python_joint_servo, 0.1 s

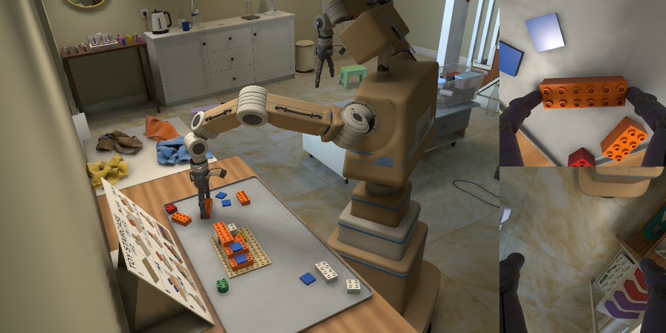R joints 154 22 -115 100 -84 53 69, 348 -213 272, 0 0 -100, 0 100 0, 126, tips 0 -74 146, 0 74 147. L joints -53 142 18 71 -48 39 65, 457 501 29, 0 0 -100, -55 84 0, 93, tips 0 56 146, 0 -53 146. Torso joints 353. Base. Camera -360 1306 814, 53 -69 -50, -82 -57 -8
right.servo_j([2.689, 0.383, -2.003, 1.750, -1.462, 0.928, 1.201])
right.gripper.move(0.126)
right.move_thumb(0.000, -0.074, 0.146)
right.move_index(0.000, 0.074, 0.147)
left.servo_j([-0.931, 2.480, 0.321, 1.239, -0.829, 0.676, 1.140])
left.gripper.move(0.093)
left.move_thumb(0.000, 0.056, 0.146)
left.move_index(0.000, -0.053, 0.146)
torso.move(0.353)
base.move(0.000, 0.000, 0.000)

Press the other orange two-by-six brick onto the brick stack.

left.gripper.move(0.076)
left.move_thumb(0.000, 0.044, 0.148)
left.move_index(0.000, -0.028, 0.145)
